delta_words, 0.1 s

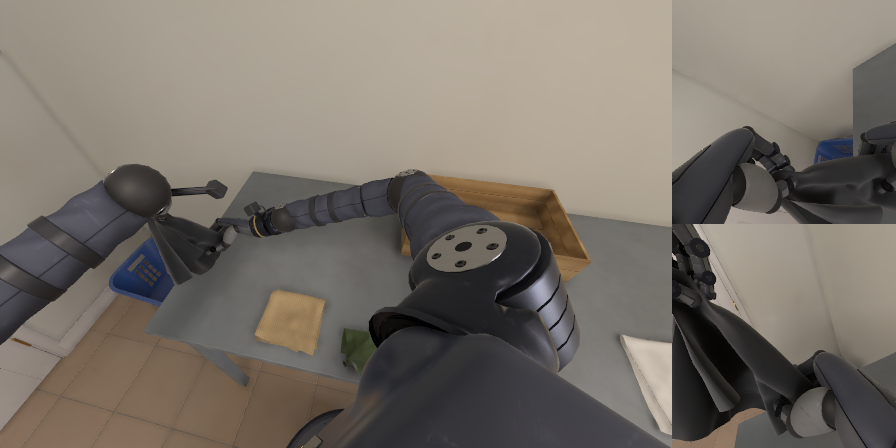R -329 552 402, -64 48 -60, -72 -10 68, 0, tips 17 45 121, 21 61 125, 4 59 126, -13 55 122, -27 57 109. L -365 393 378, -38 92 6, 41 23 -89, 0, tips 19 -43 123, 22 -58 126, 4 -56 124, -13 -52 121, -27 -54 109. Base. Head -50 48. Camera 716, 0 74 67, 100 0 0

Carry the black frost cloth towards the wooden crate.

R right 8 away 5 tipaway 2 cw 1 tipright 1t501512495i499488496m500494497r500499500l500500500 L down 2 tipaway 1 tipright 2t498486494i498512495m500503499 B500500500
